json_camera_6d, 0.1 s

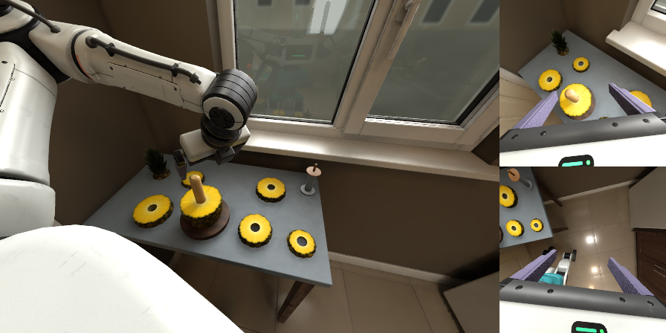R 416 55 106, 0 77 64, 84 35 -41, 128. L -115 -5 456, -35 33 88, 80 -38 46, 128. Base. Head 33 40. Camera 524, 0 -77 -64
{"right": {"position": [0.416, 0.055, 0.106], "rotation": [0.539, -0.540, 0.647, 0.843, 0.347, -0.412], "gripper": 0.128}, "left": {"position": [-0.115, -0.005, 0.456], "rotation": [-0.486, -0.864, 0.129, 0.802, -0.383, 0.459], "gripper": 0.128}, "base": [0.000, 0.000, 0.000], "head": [0.568, 0.699]}

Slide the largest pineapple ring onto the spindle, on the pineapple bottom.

{"right": {"position": [0.416, 0.056, 0.105], "rotation": [0.539, -0.542, 0.645, 0.843, 0.348, -0.411], "gripper": 0.128}, "left": {"position": [-0.116, -0.005, 0.455], "rotation": [-0.486, -0.865, 0.128, 0.801, -0.382, 0.460], "gripper": 0.128}, "base": [0.006, 0.000, 0.076], "head": [0.567, 0.699]}
